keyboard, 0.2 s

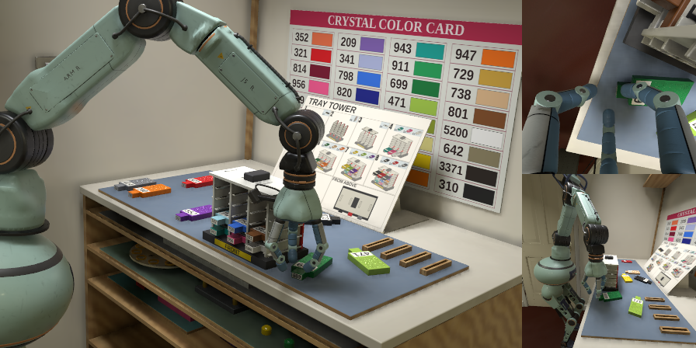R 87 477 1142, 1 100 0, 83 0 55, 37, tips 0 -26 146, 23 13 146, -23 13 147. Base. Camera 527, 1 26 97, 100 -5 0

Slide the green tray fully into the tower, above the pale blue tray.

> q1
